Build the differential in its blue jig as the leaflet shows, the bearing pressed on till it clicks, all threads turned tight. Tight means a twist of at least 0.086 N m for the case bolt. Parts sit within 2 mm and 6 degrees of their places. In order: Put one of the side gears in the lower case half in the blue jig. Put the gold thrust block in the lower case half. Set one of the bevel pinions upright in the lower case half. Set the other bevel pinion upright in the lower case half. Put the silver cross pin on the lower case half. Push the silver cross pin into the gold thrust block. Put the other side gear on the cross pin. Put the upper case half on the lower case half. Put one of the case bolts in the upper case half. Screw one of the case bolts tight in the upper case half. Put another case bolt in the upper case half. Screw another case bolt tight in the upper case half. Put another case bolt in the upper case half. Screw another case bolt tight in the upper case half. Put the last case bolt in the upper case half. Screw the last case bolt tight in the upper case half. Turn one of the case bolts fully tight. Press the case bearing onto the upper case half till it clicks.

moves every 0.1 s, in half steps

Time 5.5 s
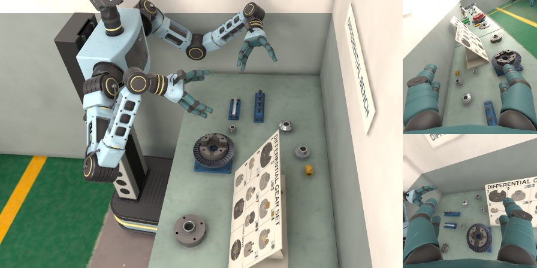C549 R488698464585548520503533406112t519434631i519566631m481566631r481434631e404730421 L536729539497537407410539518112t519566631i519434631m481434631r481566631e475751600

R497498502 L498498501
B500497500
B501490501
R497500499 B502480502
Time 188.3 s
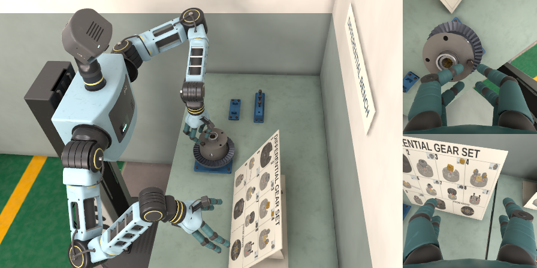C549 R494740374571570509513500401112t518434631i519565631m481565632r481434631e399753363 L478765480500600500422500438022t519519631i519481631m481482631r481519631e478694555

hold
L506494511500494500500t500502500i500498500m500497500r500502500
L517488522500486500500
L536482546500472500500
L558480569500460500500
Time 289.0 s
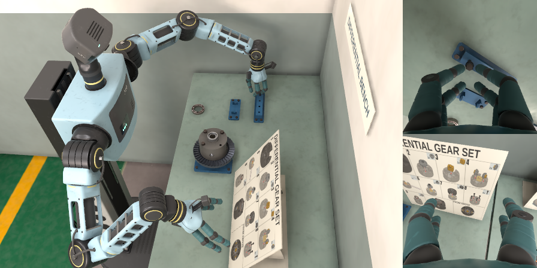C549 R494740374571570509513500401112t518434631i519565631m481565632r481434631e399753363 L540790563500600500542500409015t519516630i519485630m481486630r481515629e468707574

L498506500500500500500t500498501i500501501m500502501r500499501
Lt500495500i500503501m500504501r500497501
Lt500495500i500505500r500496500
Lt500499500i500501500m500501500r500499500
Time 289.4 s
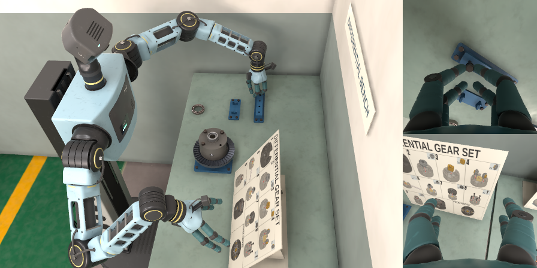C549 R494740374571570509513500401112t518434631i519565631m481565632r481434631e399753363 L540790563500600500542500409010t519513631i519486631m481489631r481513631e469707573

Lt500495497i500510496m500508496r500492496
Lt500489494i500518491m500516491r500484492
Lt500485492i500523488m500521488r500480489
hold
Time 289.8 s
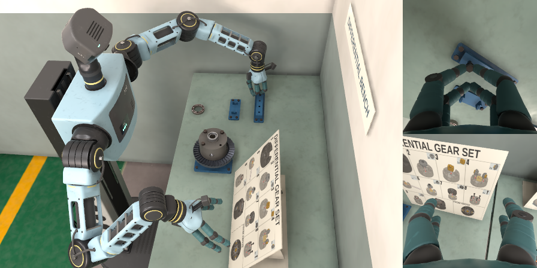C549 R494740374571570509513500401112t518434631i519565631m481565632r481434631e399753363 L540791563500600500542500409007t519511630i519488630m481495628r481506628e469707573

Lt500486494i500523488m500516491r500484492
hold
hold
hold
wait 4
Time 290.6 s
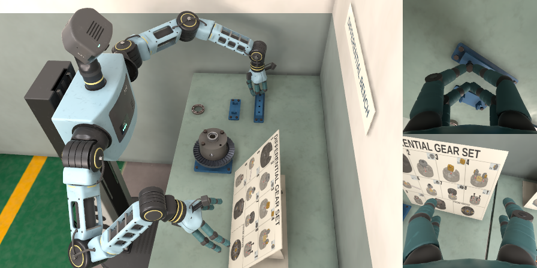C549 R494740374571570509513500401112t518434631i519565631m481565632r481434631e399753363 L540791563500600500542500409007t519511630i519488630m481495628r481506628e469707573

L498486498
L498474498
L498458498
L496444499500496500500e493474507
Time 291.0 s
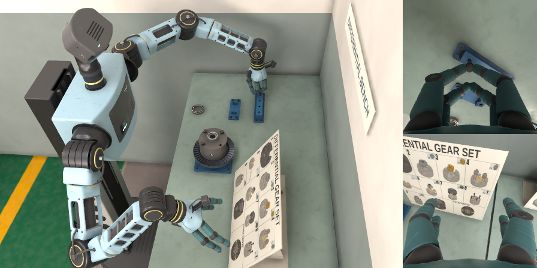C549 R494740374571570509513500401112t518434631i519565631m481565632r481434631e399753363 L540787563501600500542500409007t519511630i519488630m481495628r481506628e468706574

L492424489500480500500e489462510
L487406476500462500500
L475398447500438500500
L463398418500420500500
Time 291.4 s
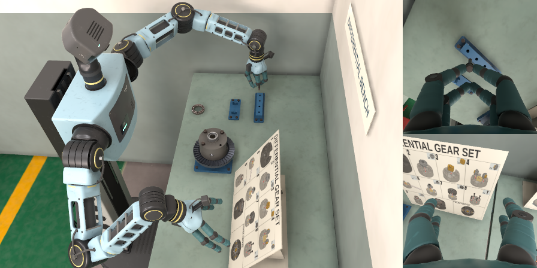C549 R494740374571570509513500401112t518434631i519565631m481565632r481434631e399753363 L538773558501600500560500420007t519511630i519488630m481495628r481506628e465699576

L451410393498408500500
L445424374498402502500
L441438363498400502500e504458483
L438450355498398502500e512456472
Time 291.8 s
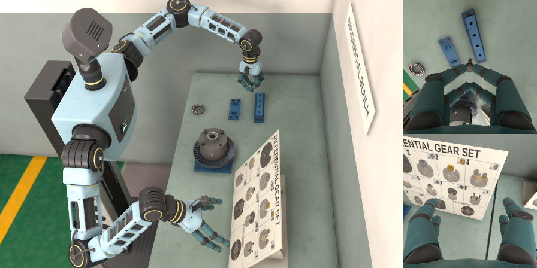C549 R494740374571570509513500401112t518434631i519565631m481565632r481434631e399753363 L530761538501600500592499461007t519511630i519488630m481495628r481506628e463693577

L435460349498398502500e521456461
L431468346498398502500
L431474344498398502500
L430480342498398502500
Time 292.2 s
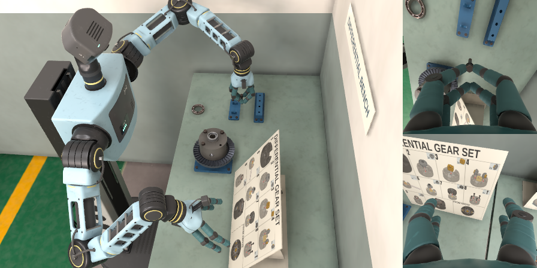C549 R494740374571570509513500401112t518434631i519565631m481565632r481434631e399753363 L519756515501600501599499516007t519511630i519488630m481495628r481506628e467686571

L430484340498398500500
L428490340498400500500e537458402
L431494344498402500500
L434498353496408501500
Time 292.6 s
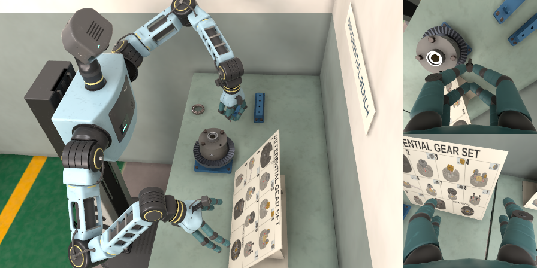C549 R494740374571570509513500401112t518434631i519565631m481565632r481434631e399753363 L509754490501600501577498564007t519511630i519488630m481495628r481506628e472679557

L443500374496420501500
L454502397496432501500
L466504428498450502500
L478504453498466502500
